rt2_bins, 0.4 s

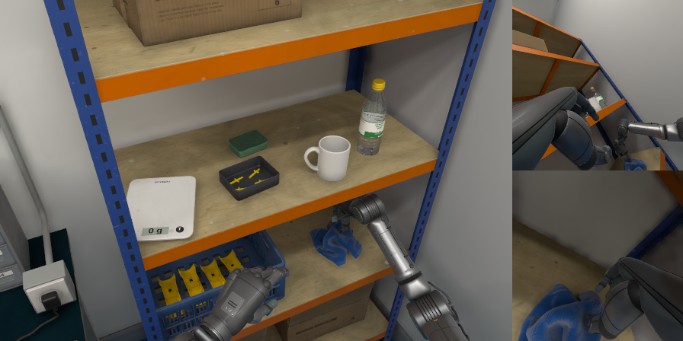R 853 -477 599, 18 -5 -98, 95 -26 18, 32, tips 18 21 148, 18 90 150, 7 52 89, -12 48 79, -25 47 71. L 508 -43 894, 33 -75 -57, -24 51 -82, 35, tips 18 -19 148, 18 -92 149, 7 -52 89, -12 -48 79, -25 -46 71. Camera -6 252 1682, 71 -34 -62, -45 -90 -2

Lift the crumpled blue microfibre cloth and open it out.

0 128 128 125 128 129 131 184 128 128 128 128 128 128 128 128 128 128 128 128 128 128 128 128 128 128 128 128 128 176 128 128 128 128 128 128 128 128 128 128 128 128 128 128 128
